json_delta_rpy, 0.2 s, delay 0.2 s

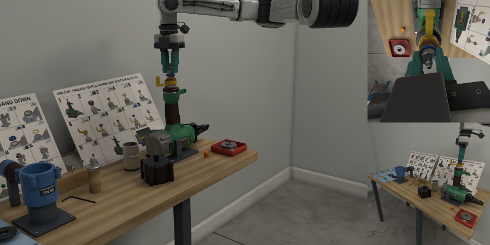R 906 90 317, 0 0 -100, 90 44 0, 26. Camera -342 912 555, 79 -55 -28, -58 -81 -3

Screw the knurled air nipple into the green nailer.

{"arm": {"position": {"x": 0.0, "y": -0.1, "z": 0.0}, "rotation": {"roll": 0.0, "pitch": 0.0, "yaw": -21.7}, "grip": 0.00}}
